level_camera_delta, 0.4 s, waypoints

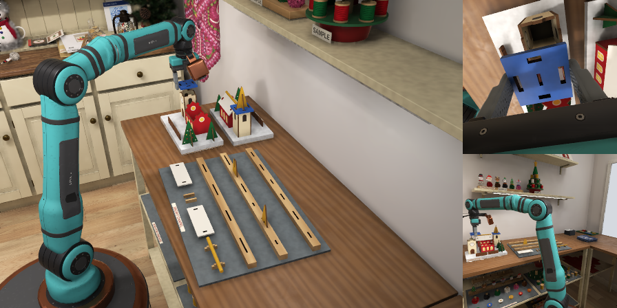R -194 710 1623, 1 100 0, 92 -1 38, 69. Base. Camera 893, -1 54 84, 100 2 0

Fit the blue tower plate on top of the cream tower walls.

R497528532500499500490 B500500500
